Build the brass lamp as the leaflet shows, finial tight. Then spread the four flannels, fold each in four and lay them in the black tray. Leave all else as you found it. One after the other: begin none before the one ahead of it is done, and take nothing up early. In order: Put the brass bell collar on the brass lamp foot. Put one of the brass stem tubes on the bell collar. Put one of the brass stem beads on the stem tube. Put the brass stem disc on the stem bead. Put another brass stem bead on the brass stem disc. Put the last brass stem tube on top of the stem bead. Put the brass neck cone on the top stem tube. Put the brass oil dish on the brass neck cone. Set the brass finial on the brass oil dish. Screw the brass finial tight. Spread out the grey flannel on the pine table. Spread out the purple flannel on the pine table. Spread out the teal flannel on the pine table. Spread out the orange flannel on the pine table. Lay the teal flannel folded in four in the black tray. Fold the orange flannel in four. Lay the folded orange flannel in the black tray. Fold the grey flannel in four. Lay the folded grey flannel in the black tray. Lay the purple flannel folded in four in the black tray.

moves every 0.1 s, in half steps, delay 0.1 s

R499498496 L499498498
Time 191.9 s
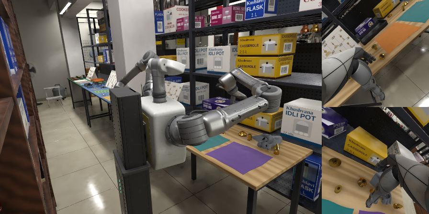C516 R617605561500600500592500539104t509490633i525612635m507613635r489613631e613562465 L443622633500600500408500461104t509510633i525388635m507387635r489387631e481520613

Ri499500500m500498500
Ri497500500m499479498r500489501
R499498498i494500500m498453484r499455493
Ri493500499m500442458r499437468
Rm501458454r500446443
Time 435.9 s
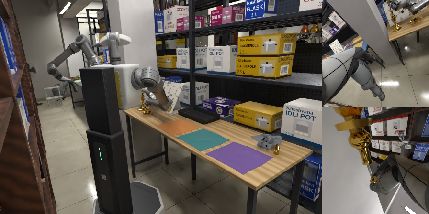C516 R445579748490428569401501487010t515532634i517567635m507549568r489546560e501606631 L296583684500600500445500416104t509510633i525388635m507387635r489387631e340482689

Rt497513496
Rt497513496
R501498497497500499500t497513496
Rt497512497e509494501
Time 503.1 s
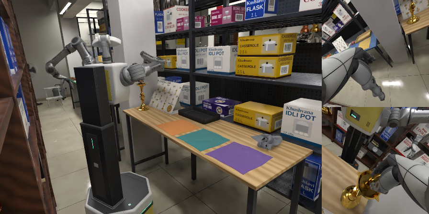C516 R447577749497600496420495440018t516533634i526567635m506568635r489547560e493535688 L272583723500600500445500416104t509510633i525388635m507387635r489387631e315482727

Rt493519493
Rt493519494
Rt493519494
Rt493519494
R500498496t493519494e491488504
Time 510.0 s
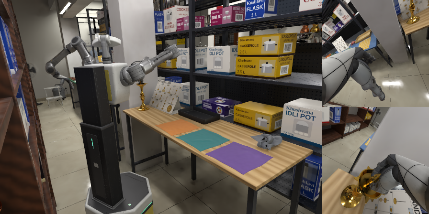C516 R446580749497600504458496591018t516532634i526566635m507567635r489547560e521512664 L272583723500600500445500416104t509510633i525388635m507387635r489387631e315482727

R502498499502536499500t494520493
R502498499502536499500t493520493
R502498499500536500500t494520493
R503498501500536500500t494520493e479498519
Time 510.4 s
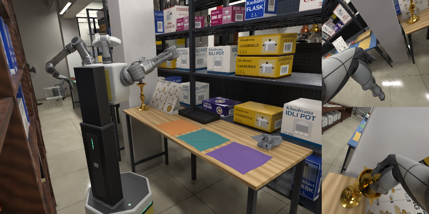C516 R446580749498600505484495599018t516532634i526566635m507567635r489547560e520514666 L272583723500600500445500416104t509510633i525388635m507387635r489387631e315482727

R503498501500536500500t494520493
R502498499499536498500t494521493i499492497m500493497
R502498499499536498500t494521493
R502498499501536497500t494521493
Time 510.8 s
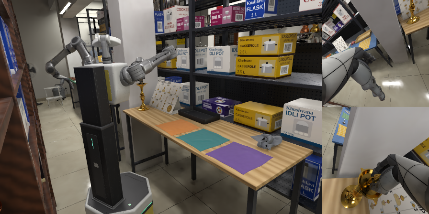C516 R446580749499600505511495599018t516532634i526565635m507567635r489547560e515512669 L272583723500600500445500416104t509510633i525388635m507387635r489387631e315482727

R502498499501536497500t494521493
R502498499500536500500t494521493
R502498499500536500500t494521493e466490522
R504498499499536498500t494521493i498493498
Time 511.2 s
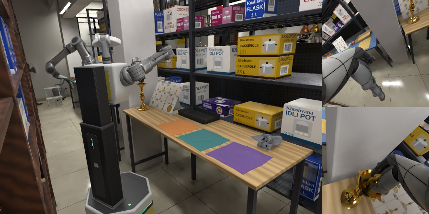C516 R446580749500600505536495593018t516532634i526565635m507567635r489547560e510511673 L272583722500600500445500416104t509510633i525388635m507387635r489387631e315482727

R502498499499536498500t494521493
R502498499499538498500t494521493
R504498499499536498500t494521493
R504498500499536498500t494521493
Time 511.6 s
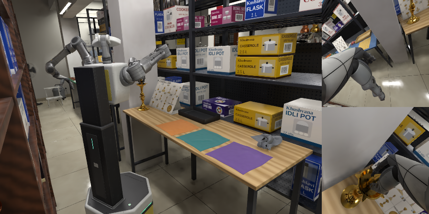C516 R446580749502600505560495580018t516532634i526566635m507567635r489547560e503510678 L272583722500600500445500416104t509510633i525388635m507387635r489387631e315482727

R504498499499536498500t494521493
R504498499499536498500t494521493e461496520
R504498499499536498500t494521493
R504498499500530500500t494521493
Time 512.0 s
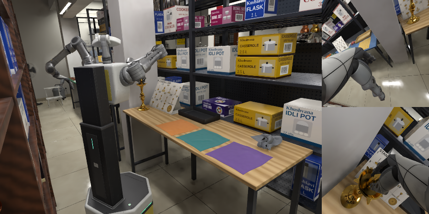C516 R446580749503600504579495561018t515532634i526566635m507567635r489547560e496509681 L272583723500600500445500416104t509510633i525388635m507387635r489387631e315482727

R504498499500522500500t494521493
R504498499499514498500t494522493
Rt494522493
Rt494521493
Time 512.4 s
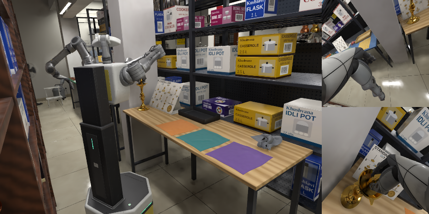C516 R446580750504600504585495552018t515532634i526566635m507567635r489547560e493510683 L272583722500600500445500416104t509510633i525388635m507387635r489387631e315482727

Rt494521493
Rt495518495i499494498m500494498
Rt497508498i500498499m500498499
Rt500499500i500501500m500501500
hold
Ri500501500m500501500
Rt500501500i500502500m500501500
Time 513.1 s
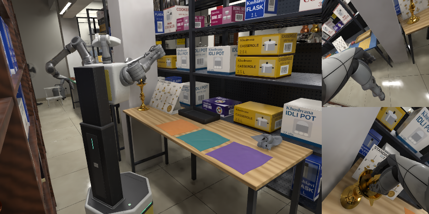C516 R446580750504600504585495552023t515528634i526567635m507568635r489547560e493510683 L272583723500600500445500416104t509510633i525388635m507387635r489387631e315482727

Rt500500499i500503500m500503500
Rt499496499i500507500m500507500r500499502
Rt499494499i500508500m500508500r500497506
Ri500507500r500497507
Rt500499501i500504501r500498507
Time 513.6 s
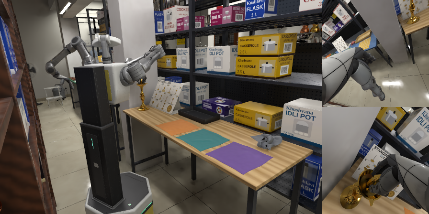C516 R446580750504600504585495552035t514524633i526574635m507575635r489545564e493510683 L272583723500600500445500416104t509510633i525388635m507387635r489387631e315482727

Rr500499505
hold
Rt500501500r500500502
hold
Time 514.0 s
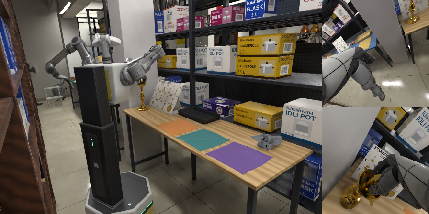C516 R446580750504600503585495552037t514524634i526577636m507577635r489543570e493510683 L272583723500600500445500416104t509510633i525388635m507387635r489387631e315482727

R500498496497500503500
R500498496495500509500
R500498496494488507500
R500498496496474501500
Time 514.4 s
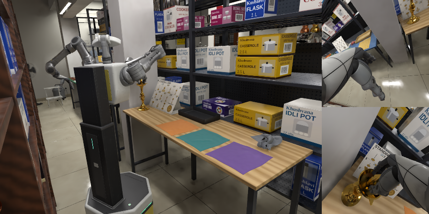C516 R446580749500600500583500555036t514524634i526577636m507577635r489544571e495510682 L272583723500600500445500416104t509510633i525388635m507387635r489387631e315482727

R500498496500458500500
R501498497501444502500e544502476
R500498496501436502500
R500498496501434502500
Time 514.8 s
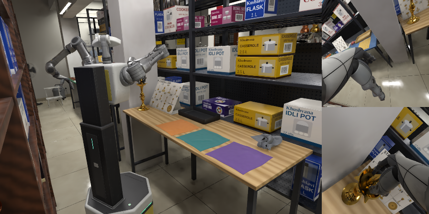C516 R446580749500600500556500583037t514524634i526577636m507577635r489544571e504511677 L272583723500600500445500416104t509510633i525388635m507387635r489387631e315482727

R500498496501434502500
R501498497501434502500e547514471
R501498497501436502500
R500498496501436502500
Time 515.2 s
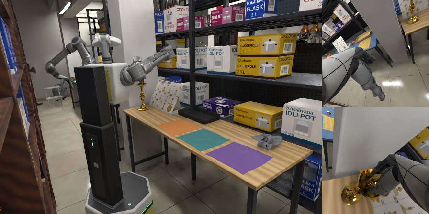C516 R446580749500600500510500599037t514524634i526577636m507577635r489544571e515513670 L272583723500600500445500416104t509510633i525388635m507387635r489387631e315482727

R500498496501434502500e533508474
R503498497501434502500
R503498497501436502500
R501498497501436502500
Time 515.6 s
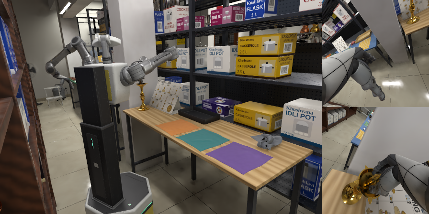C516 R446581749501600500461500592037t514524634i526577636m507577635r489544571e520514665 L272583723500600500445500416104t509510633i525388635m507387635r489387631e315482727

R501496497501434502500
R502496499500436500500
R502498499500436500500
R501498497500434500500
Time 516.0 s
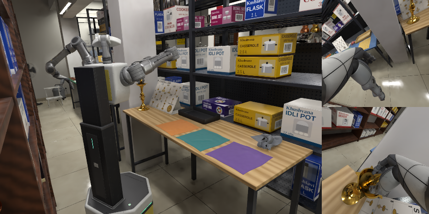C516 R446580749500600500422500563037t514524634i526577636m507577635r489544571e521517666 L272583723500600500445500416104t509510633i525388635m507387635r489387631e315482727

R500498496500434500500
R500498496500434500500
R500498496500434500500
R500500496500434500500
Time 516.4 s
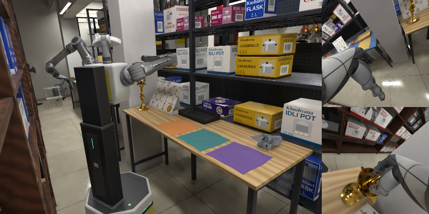C516 R446580749500600501402499518037t514524634i526577636m507577635r489544571e517528673 L272583723500600500445500416104t509510633i525388635m507387635r489387631e315482727

R501500497499434498500e443522546
R501500497499434498500
R501498497499434498500
R503498497499436496500
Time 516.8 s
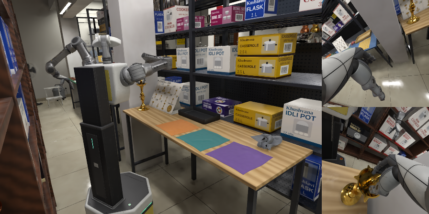C516 R446580749498600501405499469037t514524634i526577636m507577635r489544571e505533681 L272583723500600500445500416104t509510633i525388635m507387635r489387631e315482727

R502498495499446496500
R500500496499460496500
R502500495501478497500
R502498495501492497500e482490509
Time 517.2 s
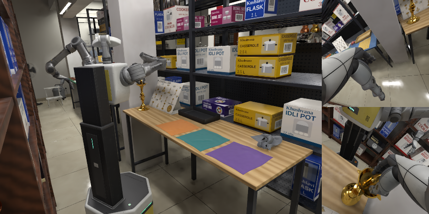C516 R446580749499600500419499441037t514524634i526577636m507577635r489544571e496534686 L272583723500600500445500416104t509510633i525388635m507387635r489387631e315482727

hold
hold
Rt500501500i500498500
Rt501505500i500494500m500496500
R501498497500500500500
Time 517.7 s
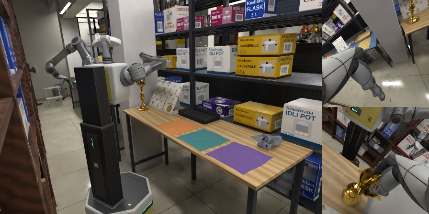C516 R446580749500600500419500441036t514525634i526576636m507577635r489544571e495533687 L272583723500600500445500416104t509510633i525388635m507387635r489387631e315482727

Rt501505500i500494500m500496500
Rt501504500i500494499m500496500
Rt501504500i500494499m500496500
Rt501504500i500499500m500496500
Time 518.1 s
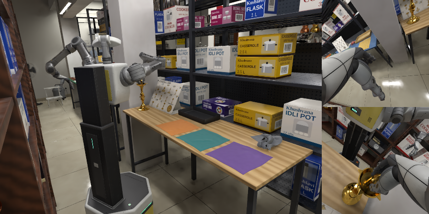C516 R446580749500600500420500441023t515531634i526569636m507571635r489544571e495533687 L272583723500600500445500416104t509510633i525388635m507387635r489387631e315482727

Rt501504500m500496500
Rt500505499i499497499m500498499
Rt501511497i499492498m500495498r500500497
Rt501514495i498491497m500494497
Rt501513496r500500497
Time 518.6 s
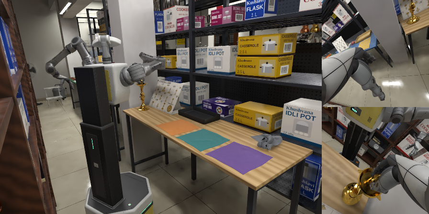C516 R446580749500600500419500441019t516534634i526568635m507570635r489544569e495533687 L272583723500600500445500416104t509510633i525388635m507387635r489387631e315482727

Rt501514496i498491498m499492498r500500497
Rt501514496r500500497
Rt501514496r500500497
Rt501514496i499491497r500501497
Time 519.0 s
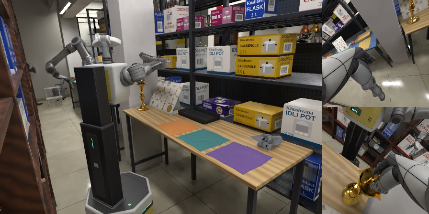C516 R446580749500600500420500441018t516533634i525567636m506569635r489544565e495533687 L272583723500600500445500416104t509510633i525388635m507387635r489387631e315482727

Rt501514496m500494497r500501497
Rt501514496r500501497
Rt500514496
R500498496500508500500t500514496r500501498
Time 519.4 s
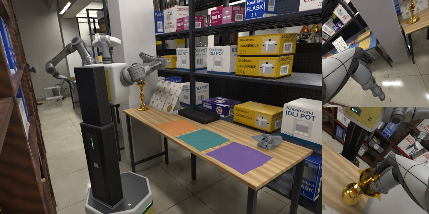C516 R446580749500600500420500441018t516533634i526567635m506569635r489545562e495533687 L272583723500600500445500416104t509510633i525388635m507387635r489387631e315482727

R500498496500520500500t500514496
R500498496500532500500t500514496r500502499
R501498497502544499500t500515496
R501498497503550501500t500515496
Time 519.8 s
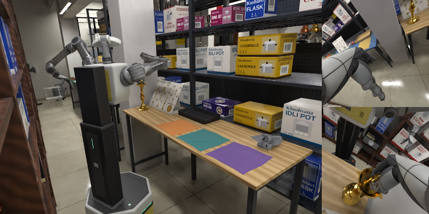C516 R446580749501600500408501461018t516533634i526567635m506568635r489547560e502533683 L272583723500600500445500416104t509510633i525388635m507387635r489387631e315482727

R500498496501550502500t500517495i498491497m500493498e547494471
R501498497501550502500t500516495
R499498498500550500500t500517495
R500498496500550500500t500519494i498490497m500492497
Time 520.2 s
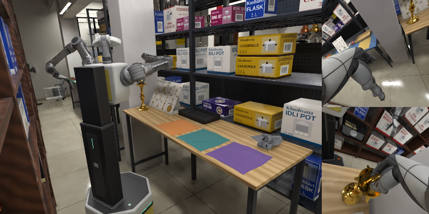C516 R446580749501600500400501498018t516533634i526567635m506568635r489547560e512531676 L272583722500600500445500416104t509510633i525388635m507387635r489387631e315482727

R501498497501550502500t500518494m500493497e533476470
R499498498501548502500t500516495i498491497m500494497
R499498498503548501500t500515496m500495498
R499498498502550499500t500515496i498492498
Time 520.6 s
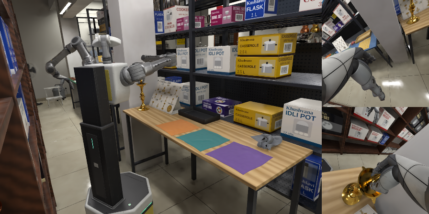C516 R446580749500600500406500535018t516533634i526567635m507568635r489547560e519524670 L272583722500600500445500416104t509510633i525388635m507387635r489387631e315482727

R499498498500550500500t500516495e509454479
R499498498500550500500t500516495
R501498497502550499500t500515495
R501498497503550501500t500516495
